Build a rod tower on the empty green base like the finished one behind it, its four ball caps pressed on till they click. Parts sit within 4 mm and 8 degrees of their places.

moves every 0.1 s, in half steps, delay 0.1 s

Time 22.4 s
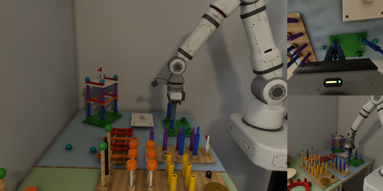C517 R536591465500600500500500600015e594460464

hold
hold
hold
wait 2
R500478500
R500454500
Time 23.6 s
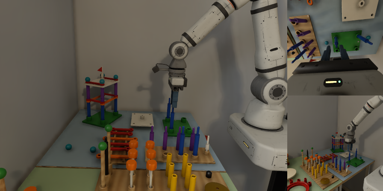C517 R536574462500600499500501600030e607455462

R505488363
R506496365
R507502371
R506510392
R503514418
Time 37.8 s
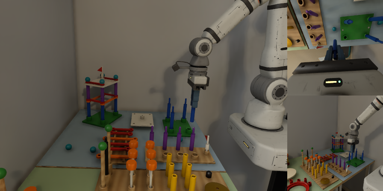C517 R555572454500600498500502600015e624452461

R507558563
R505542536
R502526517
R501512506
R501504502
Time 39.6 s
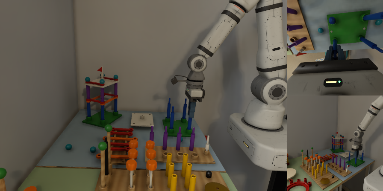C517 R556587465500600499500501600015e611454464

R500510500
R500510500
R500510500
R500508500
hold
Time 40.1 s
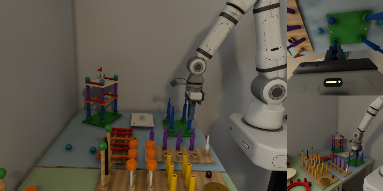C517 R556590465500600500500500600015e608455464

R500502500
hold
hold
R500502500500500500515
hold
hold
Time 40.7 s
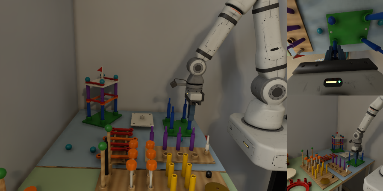C517 R556591465500600500500500600020e607455464

hold
hold
hold
hold
hold
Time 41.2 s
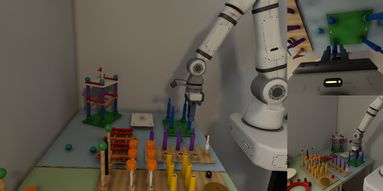C517 R556591465500600500500500600030e607455464

hold
hold
R502480499
R500458500
R500426500
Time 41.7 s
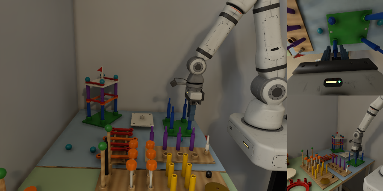C517 R556589465500600500500500600030e609455464

R493408499500500500493
R460420487
R419450473
R388486464
R380510462
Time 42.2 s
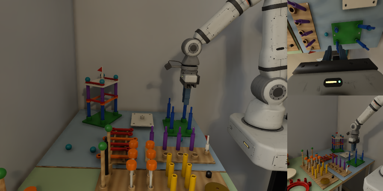C517 R545571462500600500500500600023e618453463

R379524460
R379534460
R380540462
R383544463
R383548463
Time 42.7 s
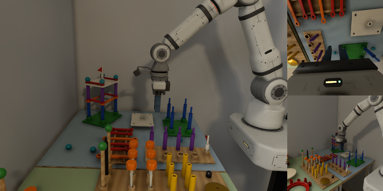C517 R514578452501600500500500600023e590462459

R385552463
R391556465
R401558467
R420556475
R445548483
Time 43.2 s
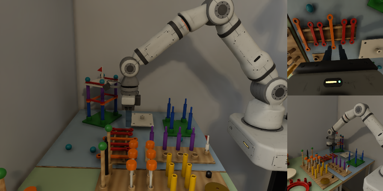C517 R487591443501600500500500600023e565480454

R469534491
R487522496
hold
R500502500
R500500500
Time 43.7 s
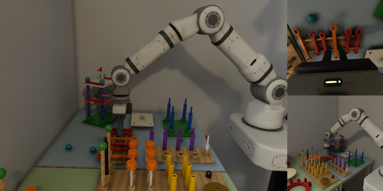C517 R481598441500600499500501600023e557488452

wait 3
R500510500
R500522500
R500530500
R501530502
R501524502
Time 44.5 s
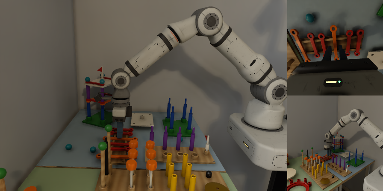C517 R481602441500600499500501600023e556490452

R500514500
R502506499
hold
R500500500
R500500500500498500477
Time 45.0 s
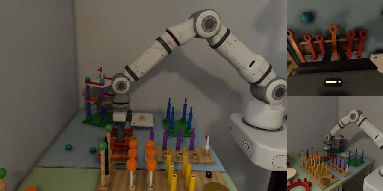C517 R481605441500600499500501600023e555492452

R500500500
hold
hold
hold
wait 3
R500486500
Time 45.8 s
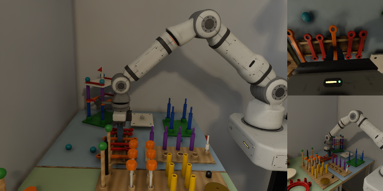C517 R481605441500600499499501600011e555492452

R504472503500502500500
R521456514500512500500
R540448527500524500500
R556444539500540500500
R565446546500554500500
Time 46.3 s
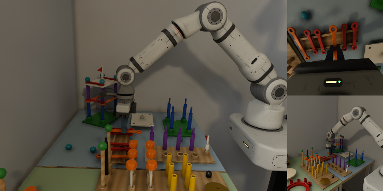C517 R486596445500600499511501599011e560485453

R570450550502562499500
R573452551502564499500
R573456551499564498500
R573458553499564498500
R573458553500564500500
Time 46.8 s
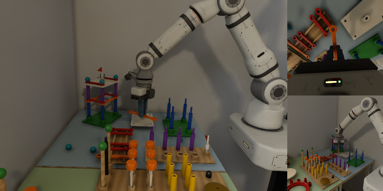C517 R505584458500600499562501579011e576470460

R573460553500564500500
R573464551500562500500
R570468550501562497500
R569472548501562497500
R566476547500560500500
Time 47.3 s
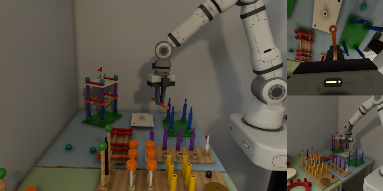C517 R523575471500600499594500533011e594460465

R560486544500548500500
R549496536502534499500
R530506521502520499500
R516510510
hold
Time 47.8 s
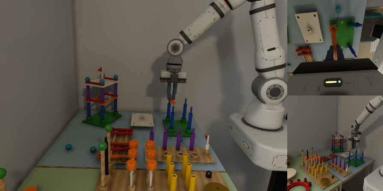C517 R535573480499600500600501500011e606456467

hold
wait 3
R500502500
R502506499500502500500
R502510499
R500512500
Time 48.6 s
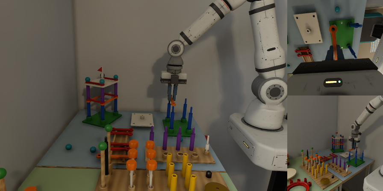C517 R536574480500600500600500500011e605456468

R500512500
R500512500
R500510500
R500510500
R500510500
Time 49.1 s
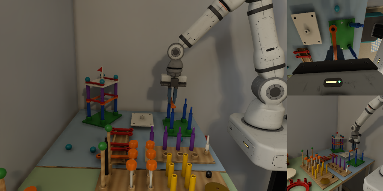C517 R536578480500600500600500500011e603456468

R500510500
R500512500
R500512500
R500512500
R502510499
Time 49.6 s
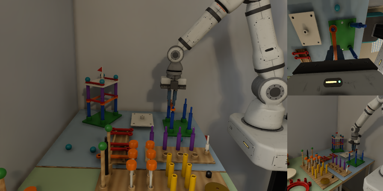C517 R536581480500600500600500500011e601457468

R502510499
R500510500
R500510500
R500506500
R500502500
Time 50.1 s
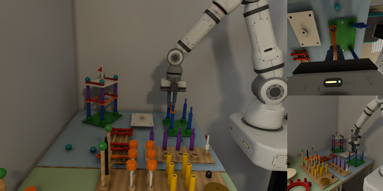C517 R536583480500600500600500500011e599458469

R500500500
hold
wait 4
R500500500500500500512
hold
hold
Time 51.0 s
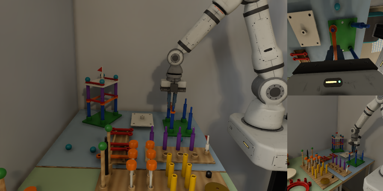C517 R536583480500600500600500500012e599458469

hold
hold
hold
hold
hold
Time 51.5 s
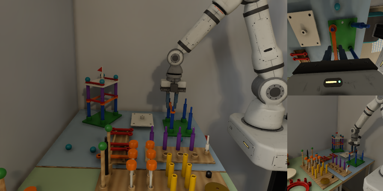C517 R536584480500600500600500500023e599458469

hold
hold
hold
R500480500
R496462496500498500500
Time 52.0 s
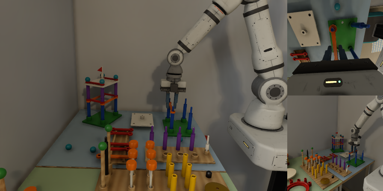C517 R536583480500600500600500500023e599458469

R475450468500484500500
R451452437500468500500
R434470417500452500500
R430490410499440498500
R429508408499434498500
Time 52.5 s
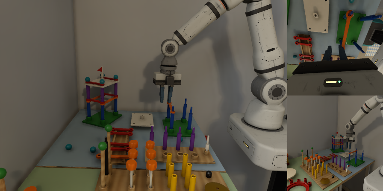C517 R526573467500600500597500525023e600457465

R426516405500434500500
R425522403498434501500
R425526403498434501500
R425532403498434501500
R425536403498434501500
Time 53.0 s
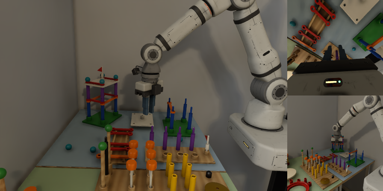C517 R507578442500600500566500575023e583466455

R426540405500434500500
R427544409500436500500
R432548413498440501500
R436552420498446501500
R449550438498460501500
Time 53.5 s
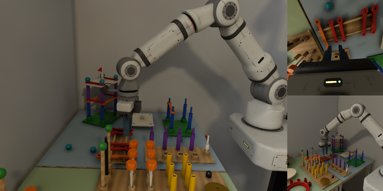C517 R488589419501600500515500599023e565481443

R464544455498476501500
R481532476
R492520488
R496510497500500500500
hold
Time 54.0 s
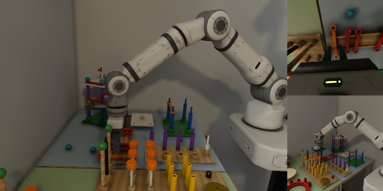C517 R481598410501600500500500600023e557493436

hold
hold
hold
R502510499501500502500
R502522499
R502530499
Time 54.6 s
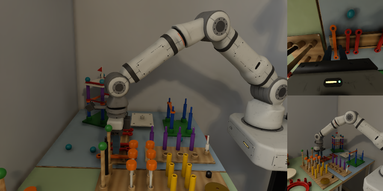C517 R481599410500600500500500600023e557494436

R500530500498500501500
R500524500
R501514502
hold
hold
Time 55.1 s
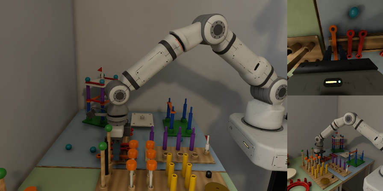C517 R481605410500600499500501600023e555496435

R502500499500500500477
hold
hold
hold
hold
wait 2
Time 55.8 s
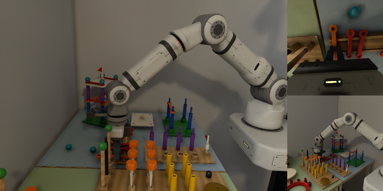C517 R481605410500600499500501600011e555496435

hold
R500484500
R501468502
R513442512500504500500
R529426526500510500500
R551416548500524500500
R569420566500538500500
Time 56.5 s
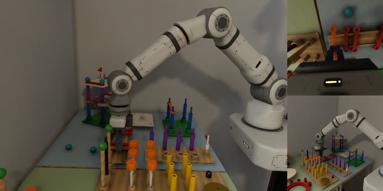C517 R484595412500600499503501600011e560489438

R581430578500550500500
R589440583501558497500
R592450586501562497500
R594456589501562497500
R597462590499560498500
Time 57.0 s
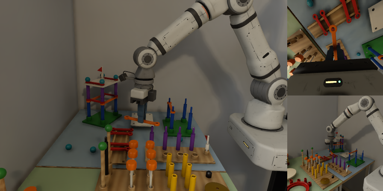C517 R504578432499600499545501589011e580468450

R597468590499560498500
R597474590501562497500
R596476593502562499500
R597482595502564499500
R599486594501564497500
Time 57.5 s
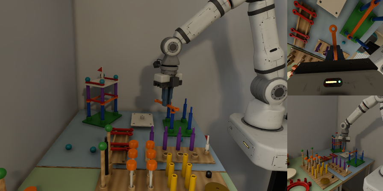C517 R529570455499600499585501553011e603456460

R594496589501562497500
R589504583502556499500
R573514569502542499500
R553522552502526499500
R529524530502512499500
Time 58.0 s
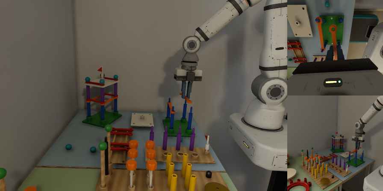C517 R552570476499600499600501506011e622452465

R513520513
R504510503500502500500
hold
hold
hold
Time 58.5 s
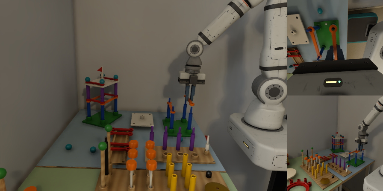C517 R556574480500600499600500500011e622452465

hold
R500502500
R501506502
R501510502
R500512500
R500512500
R500510500
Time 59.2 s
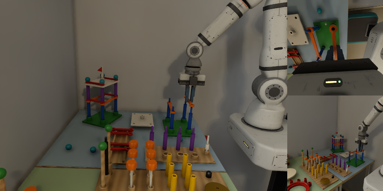C517 R556576480500600499600500500011e621452466

R500510500
R500510500
R500512500
R500512500
R500510500
